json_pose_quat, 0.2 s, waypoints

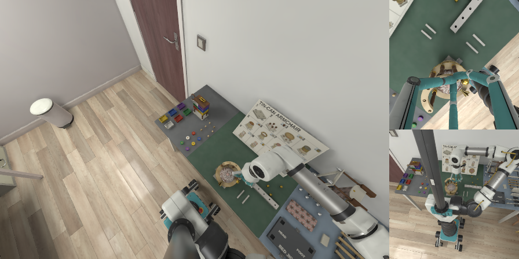R 362 -42 1007, 2 2 -100, -98 -19 -2, 0, tips 0 0 195, 8 -1 197, -9 3 198. Base. Camera 114 40 1772, 30 33 -89, 74 -68 0
{"arm": {"position": [0.362, -0.042, 1.007], "rotation": [0.012, -0.771, 0.637, -0.001], "gripper": 0.000, "thumb": [0.000, 0.000, 0.195], "index": [0.008, -0.001, 0.197], "middle": [-0.009, 0.003, 0.198]}, "base": [0.000, 0.000, 0.000]}

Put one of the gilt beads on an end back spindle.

{"arm": {"position": [0.361, -0.041, 1.010], "gripper": 0.005, "thumb": [0.000, -0.010, 0.199], "index": [0.009, 0.006, 0.200], "middle": [-0.009, 0.005, 0.200]}}
